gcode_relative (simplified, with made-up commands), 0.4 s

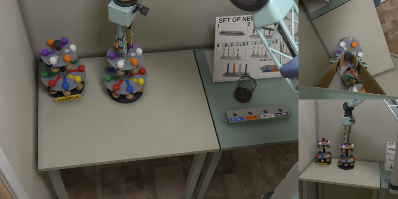R 670 635 1080, 0 0 -100, -84 54 0, 34. Camera -424 761 2296, 55 -12 -82, -15 -99 5

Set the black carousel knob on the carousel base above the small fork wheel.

G91 G1 X-0.1 Y0.7 Z0.0 A0.2 B0.0 C0.9 S49.3
